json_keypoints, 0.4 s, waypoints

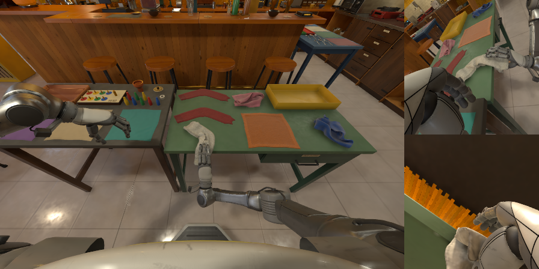R 531 -1 775, 100 0 -1, 1 0 100, 104, tips 8 -20 128, 25 122 129, 7 122 130, -11 125 124. L 461 343 1000, 0 0 -100, -50 87 0, 69, tips 12 -8 134, 25 -94 135, 7 -93 135, -11 -94 131. Base. Head 0 50. Camera 131 2 1415, 64 0 -77, 0 -100 0
{"right": {"points": [411.2, -0.9, 775.9, 530.9, -0.8, 713.3, 531.6, -0.5, 837.0], "thumb": [7.6, -20.1, 127.9], "index": [25.0, 122.0, 129.5], "middle": [6.6, 121.6, 130.2], "ring": [-11.2, 124.8, 124.3]}, "left": {"points": [460.7, 342.4, 1119.7, 438.9, 381.4, 999.7, 483.1, 303.9, 999.7], "thumb": [11.6, -8.1, 134.1], "index": [25.0, -93.7, 135.5], "middle": [6.6, -93.4, 135.4], "ring": [-11.5, -94.2, 131.4]}, "base": [0.0, 0.0, 0.000], "head": [-0.002, 0.871]}

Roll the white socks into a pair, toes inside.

{"right": {"points": [391.3, -1.4, 779.0, 511.2, -1.3, 716.8, 511.5, -1.0, 840.5], "thumb": [8.4, -13.0, 131.3], "index": [24.9, 109.7, 135.0], "middle": [6.5, 110.0, 135.1], "ring": [-11.1, 113.4, 130.9]}, "left": {"points": [460.5, 342.5, 1119.8, 438.8, 381.5, 999.8, 483.0, 303.9, 999.8], "thumb": [11.4, -7.7, 134.0], "index": [25.0, -94.1, 135.5], "middle": [6.5, -93.3, 135.5], "ring": [-11.4, -94.7, 131.3]}, "base": [0.2, 0.0, 0.000]}
